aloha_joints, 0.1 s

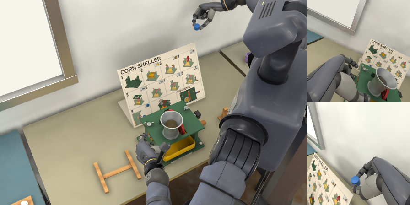R joints -41 58 52 100 107 -55 -6, 416 -516 1143, 25 53 -81, 97 -17 18, 9, tips 16 31 124, 16 64 125, 6 45 63, -10 43 56, -22 42 51. L joints 11 64 -57 131 7 -14 106, 349 68 1042, -8 -86 -50, -100 9 -1, 54, tips 14 0 125, 15 -94 126, 6 -44 74, -10 -41 66, -21 -39 60. Torso joints 860. Base. Camera 65 708 2071, 27 -59 -76, -90 -43 1
[0.186, 1.115, -1.003, 2.286, 0.118, -0.249, 1.855, 0.56, 0.014, 0.000, 0.125, 0.015, -0.094, 0.126, 0.006, -0.044, 0.074, -0.010, -0.041, 0.066, -0.021, -0.039, 0.060, -0.717, 1.021, 0.899, 1.740, 1.860, -0.959, -0.110, 0.09, 0.016, 0.031, 0.124, 0.016, 0.064, 0.125, 0.006, 0.045, 0.063, -0.010, 0.043, 0.056, -0.022, 0.042, 0.051, 0.860, 0.000, 0.000, 0.000]

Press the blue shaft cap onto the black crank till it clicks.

[0.186, 1.114, -1.003, 2.284, 0.118, -0.249, 1.854, 0.56, 0.015, 0.000, 0.125, 0.015, -0.093, 0.125, 0.006, -0.044, 0.074, -0.010, -0.041, 0.066, -0.021, -0.039, 0.060, -0.701, 1.042, 0.973, 1.768, 1.911, -1.090, -0.195, 0.00, 0.017, 0.047, 0.119, 0.018, 0.047, 0.120, 0.006, 0.045, 0.063, -0.010, 0.043, 0.056, -0.021, 0.041, 0.052, 0.860, 0.000, 0.000, 0.000]
